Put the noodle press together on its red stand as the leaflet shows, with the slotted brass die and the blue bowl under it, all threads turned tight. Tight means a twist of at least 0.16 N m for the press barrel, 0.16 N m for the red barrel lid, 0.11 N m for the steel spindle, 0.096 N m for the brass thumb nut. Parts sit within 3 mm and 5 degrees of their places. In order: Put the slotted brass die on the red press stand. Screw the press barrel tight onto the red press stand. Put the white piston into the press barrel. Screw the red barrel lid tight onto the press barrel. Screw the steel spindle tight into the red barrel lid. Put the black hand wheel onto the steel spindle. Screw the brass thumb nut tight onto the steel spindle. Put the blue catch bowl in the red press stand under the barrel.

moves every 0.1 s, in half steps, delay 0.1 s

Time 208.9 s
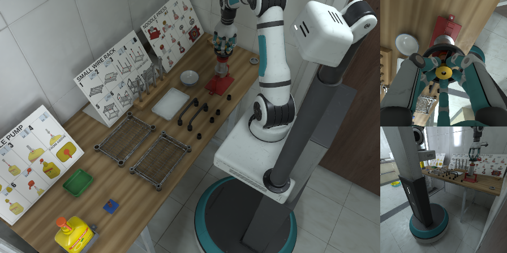C555 R543765559499600500540501408028t500479647i520493647m512518647r487519647l480494647e562645476

R500498497501438498500t500494499i505498499m504504499r497504499l495498499
R503498497500416500500t500496499r498503499
R503498497500402500500i503499500m502502500l497499500
R501498498500398500500
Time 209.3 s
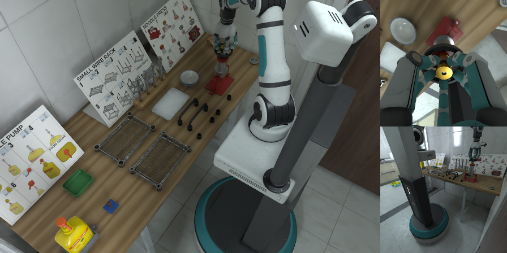C555 R543765559500600500575500433036t500474646i524492646m515521646r485521646l477492646e561645476

R501498498500396500500m499499500r500499500
R501498498500396500500m499499500
R503498497500396500500
R501498496500396500500
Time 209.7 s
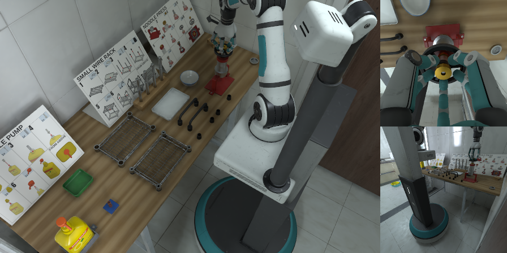C555 R543765559500600500600500505036t500474646i525492646m515521646r484521646l475492646e561645477

R500498497500404500500
R501498498500440500500
R501498498500478500500
hold
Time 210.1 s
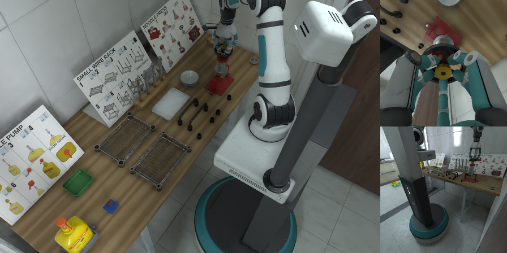C555 R543765559500600500576500564036t500474646i525492646m515521646r484521646l475492646e561645476

hold
Rt500501500i499501500m499499500r501499500l501500500
Rt500504500i496502500m497496500r503497500l504501500
R503498497500502500500r503497500
Rt500504500i495501500m497496500r503496500l504502500
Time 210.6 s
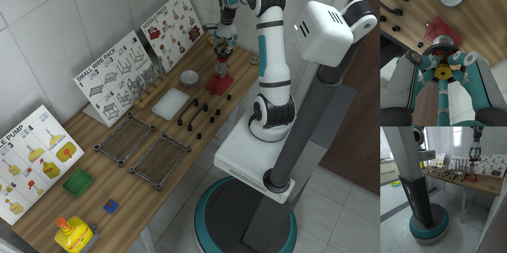C555 R543765559500600500575500566033t500476646i524492647m514520647r485520646l476492646e561645477

R501498498500506500500t500504500i495501500m497496500r503496500l504502500
R501498498502514501500t500504500i495501500m500499500r503496500l504502500
R501498498502538501500t500499500i495502500r500500499l500500499
R501498498500564500500t500503498i495502497m496495497r503495497l505501497
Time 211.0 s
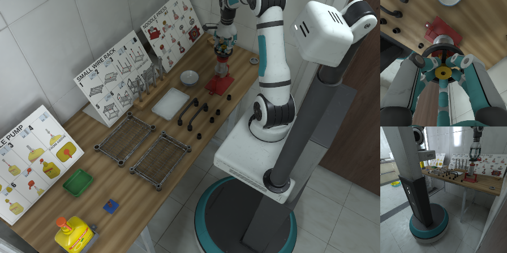C555 R543765559500600500579500561026t500479647i519493647m513517647r488517647l479494647e561645476

R501498498500586500500t500507496i491503494m492490494r506491494l510503494
R501498498500598500500t500511495i487505492m490487492r509487492l515504493
R500498497500602500500m491488493
R500496497500600500500t500509496r508488493l513504494
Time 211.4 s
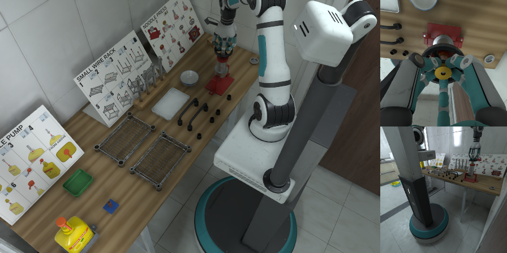C555 R543765559500600500600500506024t500480646i518494646m512516646r488516646l480493646e561645477

R501496498500588500500m490489493
R501498498502572501500t500508496i489505494m489491493r505488494l511502495
R501498498502556501500t500509495i489508493m487491492r504486493l513500494
R500496497500542500500i491510494m487492493r502484493l515497494
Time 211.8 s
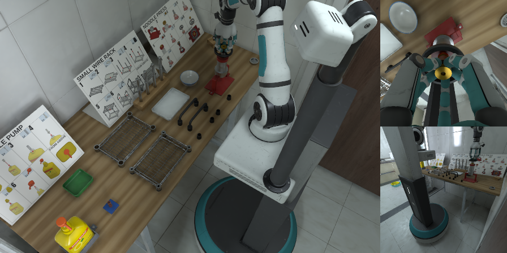C555 R543765559500600500583500444023t500480646i516491646m514514646r492518646l480498646e561645477

R500496497500526500500i491512494l515496494
Ri492512494r500483493l515495494
Ri492513493m487493493
Ri492514493r499482493l515494493
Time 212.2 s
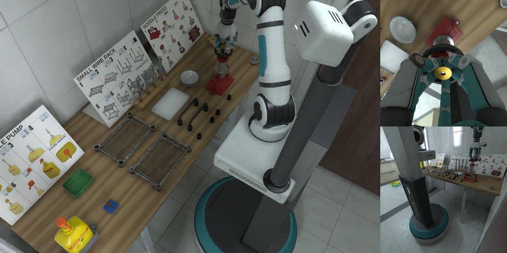C555 R543765559500600500570500428023t500481646i516491646m513514646r492518646l480497646e561645477

Rt500507496i493512494m491493494r500485494l513497494
Rt500503499i497504498m496497498r500494498l506499498
R500496497500502500500t500499500i500499500m501500500r500501500l500501500
Rl499501500
R500498497500502500500t500499500i501500500m500501500r499500500l499500500
Ri501500500r498500500
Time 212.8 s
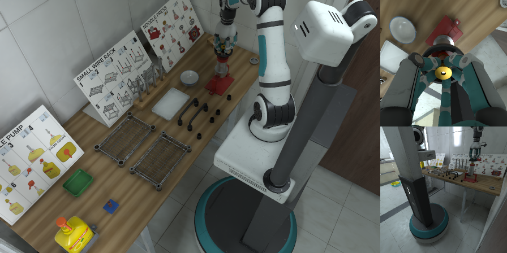C555 R543765559500600500569500428026t500479646i518490646m514516647r492520646l479497647e561645477

Rt500498500i502500500m501502500r498501500l498499500
Rt500497499i503499499m502503499r497502499l497498499
Rr497502499
R501496498t500498500i503500500l498499500
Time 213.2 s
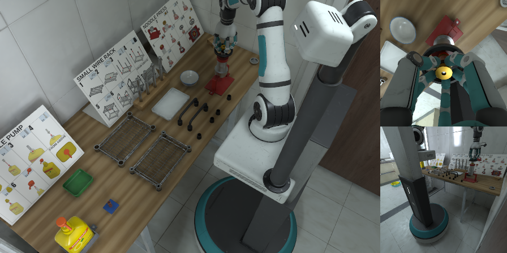C555 R543765559500600500569500427031t500477646i520490646m515518646r490522646l477495646e561645477

R498478496500498500500i503501501m500502501r497500501l499498501
R492454494502494501500t500499501i503502501m500502501r497499501
R466454485504474501500t500499501r497499501l500498501
R433472474509450502500l500499500
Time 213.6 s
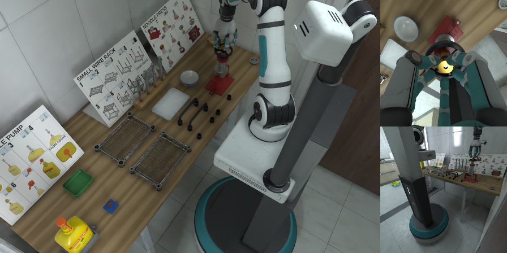C555 R542759558499600501572501431035t500475646i523491646m516520647r486522646l475493647e562643474

R408496467512430502500i501501500l500499500
R398514464516420503500
R410542465522420502500
R433566471529424503500
